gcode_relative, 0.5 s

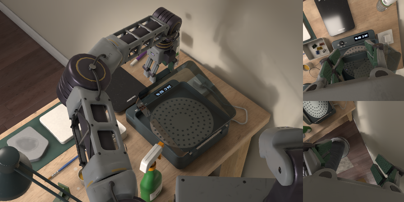R 503 -271 1378, 0 0 -100, 0 -100 0, 112. L 757 201 1106, 13 9 -99, 68 -73 2, 70. Camera -297 175 2197, 64 3 -77, 4 -100 -1

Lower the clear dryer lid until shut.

T1 G91 G1 X-0.1 Y0.4 Z0.1
T2 G91 G1 X17.3 Y19.3 Z-61.0 A-0.7 B1.0 C0.3 S65.0
